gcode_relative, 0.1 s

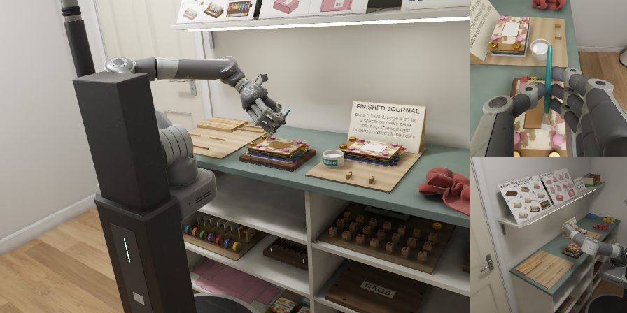R 487 -116 979, -1 -76 -65, -100 2 -1, 5, tips 0 -16 175, 30 11 178, 0 12 177, -30 12 178. Base. Camera -722 -909 1435, 71 60 -37, 61 -79 -11

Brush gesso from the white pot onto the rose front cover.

G91 G1 X0.0 Y0.0 Z0.0 A0.0 B0.0 C0.0 S0.0
